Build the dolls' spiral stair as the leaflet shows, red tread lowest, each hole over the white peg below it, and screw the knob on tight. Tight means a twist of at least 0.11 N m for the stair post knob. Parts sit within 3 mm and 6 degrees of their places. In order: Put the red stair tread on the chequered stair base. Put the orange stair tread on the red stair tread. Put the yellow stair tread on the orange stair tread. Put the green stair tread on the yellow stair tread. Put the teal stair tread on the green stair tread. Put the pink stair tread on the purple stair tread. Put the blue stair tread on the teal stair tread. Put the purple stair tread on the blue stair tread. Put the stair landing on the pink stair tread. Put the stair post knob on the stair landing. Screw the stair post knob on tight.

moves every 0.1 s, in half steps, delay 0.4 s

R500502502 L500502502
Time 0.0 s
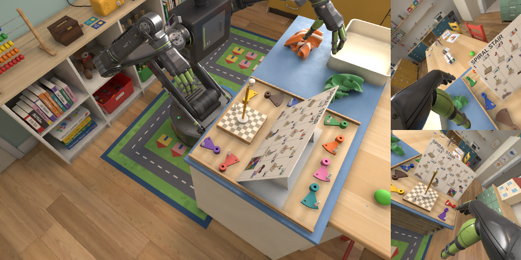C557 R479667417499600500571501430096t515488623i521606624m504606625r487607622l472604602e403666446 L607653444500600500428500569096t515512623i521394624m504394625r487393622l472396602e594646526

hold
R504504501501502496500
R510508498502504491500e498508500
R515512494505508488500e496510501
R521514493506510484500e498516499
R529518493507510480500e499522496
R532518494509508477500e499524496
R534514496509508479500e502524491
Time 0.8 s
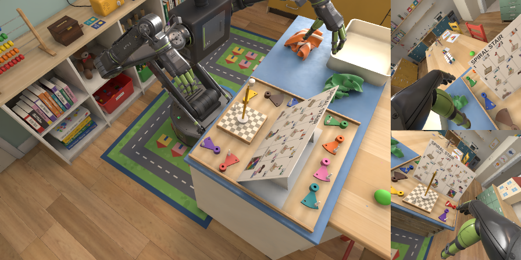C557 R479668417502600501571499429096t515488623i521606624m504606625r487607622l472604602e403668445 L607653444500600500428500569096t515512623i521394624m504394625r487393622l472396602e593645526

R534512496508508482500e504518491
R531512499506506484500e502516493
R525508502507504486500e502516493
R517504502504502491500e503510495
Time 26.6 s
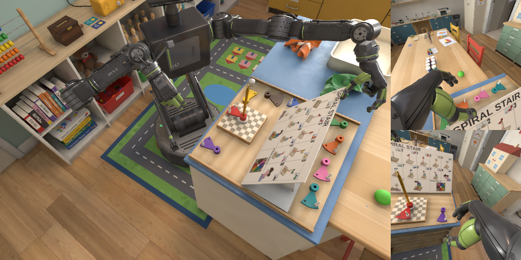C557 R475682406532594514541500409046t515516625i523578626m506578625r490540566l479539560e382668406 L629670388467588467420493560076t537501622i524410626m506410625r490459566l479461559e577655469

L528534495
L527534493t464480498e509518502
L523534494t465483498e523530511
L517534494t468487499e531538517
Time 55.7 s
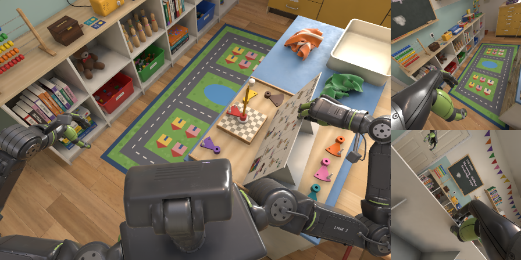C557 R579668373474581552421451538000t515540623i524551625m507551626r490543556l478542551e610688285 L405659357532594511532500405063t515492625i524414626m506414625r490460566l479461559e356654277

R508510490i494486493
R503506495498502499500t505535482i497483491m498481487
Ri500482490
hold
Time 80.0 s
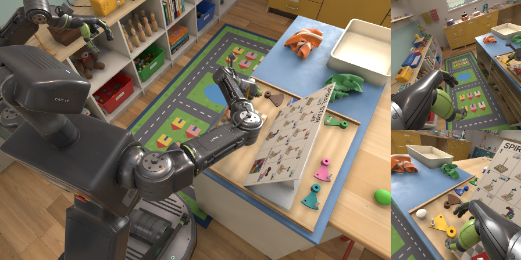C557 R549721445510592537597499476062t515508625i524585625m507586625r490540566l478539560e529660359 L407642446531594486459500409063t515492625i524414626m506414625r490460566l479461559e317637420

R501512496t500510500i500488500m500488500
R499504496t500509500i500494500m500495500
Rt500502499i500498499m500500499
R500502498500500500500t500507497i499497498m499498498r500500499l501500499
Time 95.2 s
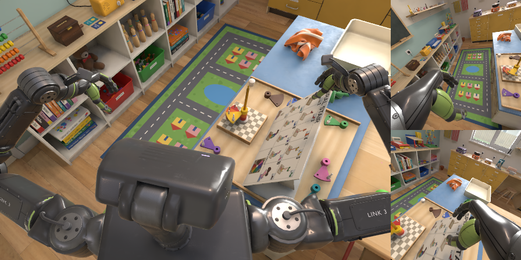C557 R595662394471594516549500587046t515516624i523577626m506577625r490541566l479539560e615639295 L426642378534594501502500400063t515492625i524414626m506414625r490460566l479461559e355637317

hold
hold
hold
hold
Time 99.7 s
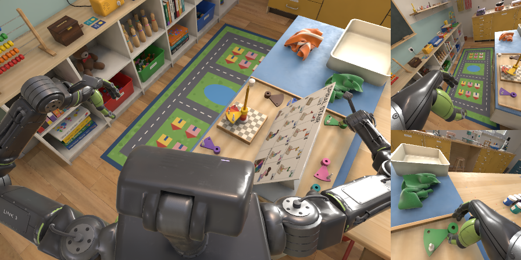C557 R652729404490593536596499528036t515522625i524573626m506572625r490541566l479539560e618654310 L430642372534594502506500400063t515492625i524414626m506414625r490460566l479461559e362637308

Rt501510497i499493498m500497498r500500497l500500497
Rt501514496i499492497m500495497
Rm500495498r500500497l501500497
Rt501514497i499492498r500500497l501501498
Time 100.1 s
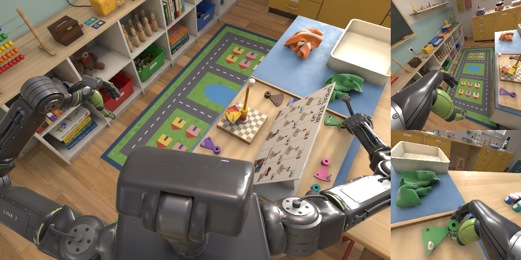C557 R652732403490592537596499528025t515526625i524566626m506565626r490541566l479539560e617656311 L429642372534594502506500400063t515492625i524414626m506414625r490460566l479461559e362637308

Rl501501498
Rr500500497l500500498
R500484498r500500497l500500498
R500462498
R500434498m500494498r500501497l500501498
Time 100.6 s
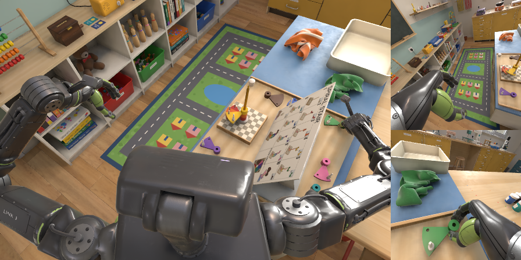C557 R651732404490593537596499528023t515527624i524565625m506565625r490540563l479539556e617656311 L429642372534594502506500400063t515492625i524414626m506414625r490460566l479461559e362637308

R500410498
R502392500
R502380500t502513496r500501499l500501499
R501376498
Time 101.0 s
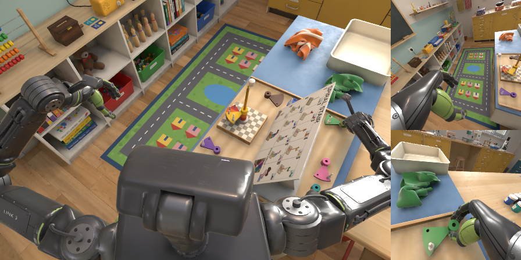C557 R652729404490593536596499527023t514527624i524565626m506565625r490540559l479540553e618654310 L430642373534594502506500400063t515492625i524414626m506414625r490460566l479461559e362637308

R501376498
R501376498r499501499
R501374498
R498374499e497478511 Le502500500
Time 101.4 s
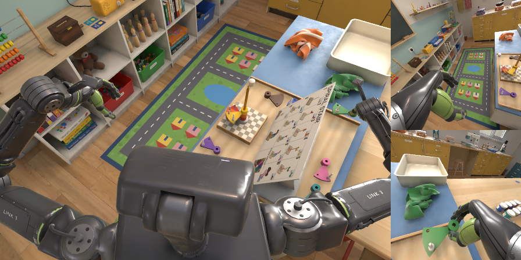C557 R652711404491593537596499527023t514527624i524565626m506565625r490541557l478541552e620648305 L430642372534594502506500400063t515492625i524414626m506414625r490460566l479461559e362637308

R492378500
R470388503500496500500
R435408506500490498500
R408434511500480498500
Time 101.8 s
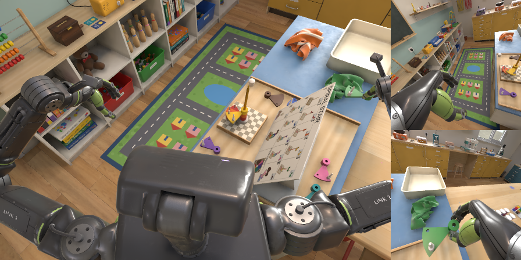C557 R653681404490593537596499527022t514527624i524565626m506565625r490542556l478542551e621643304 L430642372534594502506500400063t515492625i524414626m506414625r490460566l479461559e362637308

R390466515500462500500
R385488517500450500500t503513497
R380496516500446500500
R378500516500446502500e498496507 Le502500500
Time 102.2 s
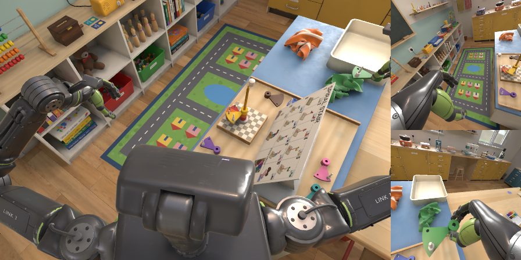C557 R646658405489593536595499530022t515527624i524565626m506565625r490543556l478542551e620639308 L430642372534594502506500400063t515492625i524414626m506414625r490460566l479461559e362637308

R378502516500444502500
R380504516500444502500
R380508514500446502500
R379508512500446502500
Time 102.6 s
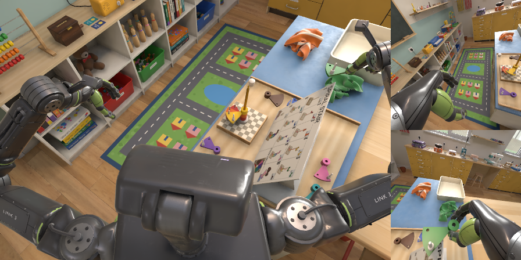C557 R625653408480593531583499555023t515527624i524565626m506564625r490543556l478542551e619640309 L429642372534594502506500400063t515492625i524414626m506414625r490460566l479461559e362637308

R381512509500446500500e485502537 Le502500500
R380512507500446500500
R380512507500446502500
R380514507500448502500
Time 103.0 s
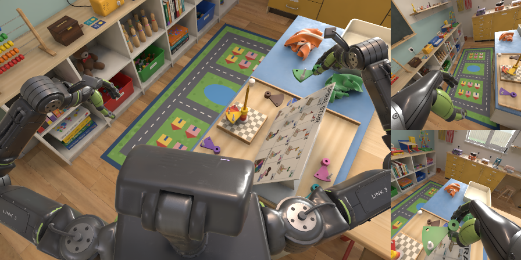C557 R594655412467593519550500587023t516527624i524565626m506564625r490543556l478542551e618640313 L429642372534594502506500400063t515492625i524414626m506414625r490460566l479461559e362637308

R385516508500450502500
R397516507500460500500
R414520503500474500500
R442524500500488502500
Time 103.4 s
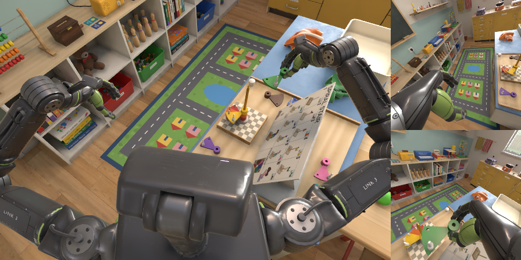C557 R568658414462593504511501599023t516527624i524565626m506564625r490543556l478542551e613641323 L429642372534594502506500400063t515492625i524414626m506414625r490460566l479461559e362637308

R473528499e495506505
R493522498
R501508498
Rt500513497m500496499
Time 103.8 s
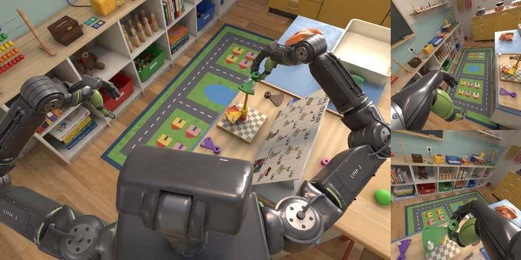C557 R545663415463592492481501598023t516527624i524565626m506564625r490543556l478542551e605644334 L429642373534594502506500400063t515492625i524414626m506414625r490460566l479461559e362637308

hold
hold
Re502490500
R500498498e505474497
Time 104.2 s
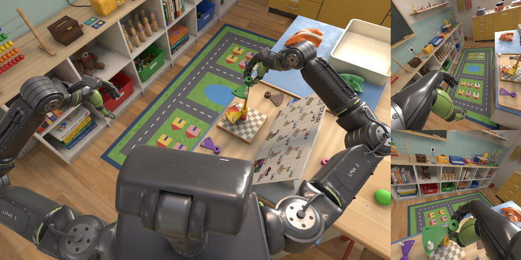C557 R542667415462592491479501598023t516527624i524565626m506564625r490543556l478542551e605645334 L429642372534594502506500400063t515492625i524414626m506414625r490460566l479461559e362637308

Re503468495 Le500502502
Re503464495
Re503466495
Re501464496
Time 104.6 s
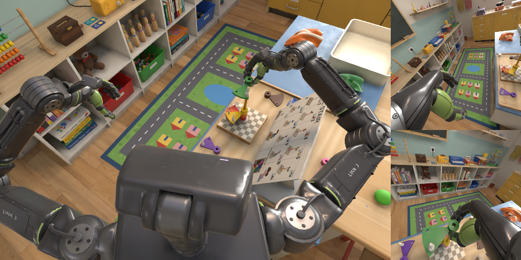C557 R542667415462592492479501598023t514527624i524565626m507565625r490543556l478542551e605644334 L429642372534594502506500400063t515492625i524414626m506414625r490460566l479461559e362637308

R499498496t503513497m499495498e499462496
R499498496500500498500e497464497
Re497464497
Re495464497
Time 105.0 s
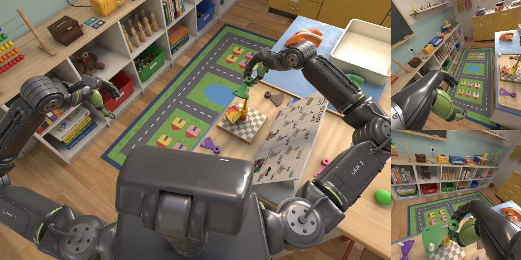C557 R542667415462592492480501598023t514527624i524565626m507565625r490543556l478542551e606637333 L429642372534594502506500400063t515492625i524414626m506414625r490460566l479461559e362637308

Re495462495
hold
Re496488501
hold
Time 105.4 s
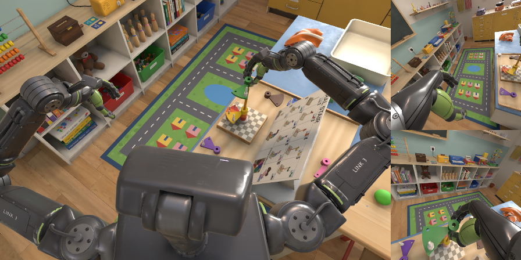C557 R542667415463592491480501598023t515527624i524565626m506564625r490543556l478542551e606629332 L429642372534594502506500400063t515492625i524414626m506414625r490460566l479461559e362637308

hold
hold
R506508499502500501500
R510516500
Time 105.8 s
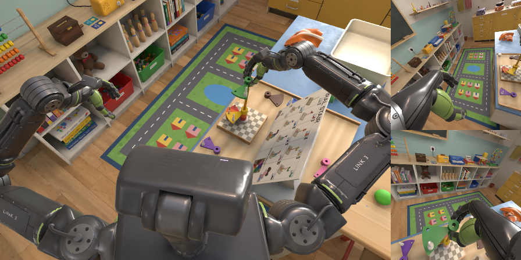C557 R542667415463592491480501598023t515527624i524565626m506564625r490543556l478542551e605623331 L429642372534594502506500400063t515492625i524414626m506414625r490460566l479461559e362637308

R508518498502500501500
R501514498
R500514498
R500516498t501513497i498491497
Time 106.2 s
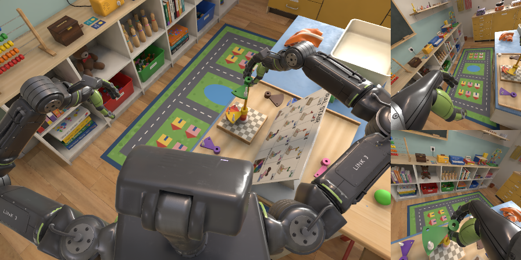C557 R542668415462592492479500598023t515527624i524565626m506564625r490543556l478542551e606624331 L429642372534594502506500400063t515492625i524414626m506414625r490460566l479461559e362637308

R500518498
R500518498
R501524498
R501534498
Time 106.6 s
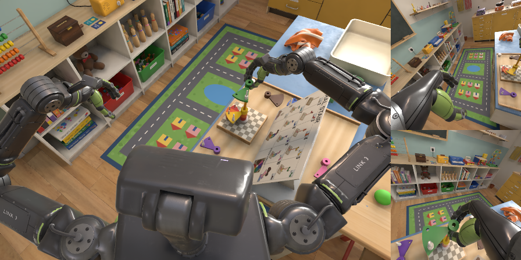C557 R543672416462592493479499598023t515527624i524565626m506564625r490543556l478542551e606625330 L429642372534594502506500400063t515492625i524414626m506414625r490460566l479461559e362637308

R501548498e499512504
R501558498e498514507
R501564498e496518509
R502560500
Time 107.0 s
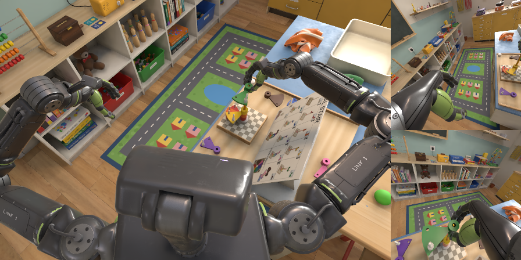C557 R543677415462592493479499598022t515527624i523565625m506564625r490543556l478542551e607627330 L429642372534594502506500400063t515492625i524414626m506414625r490460566l479461559e362637308

R501550498
R501538498
R501520498t500513497
hold
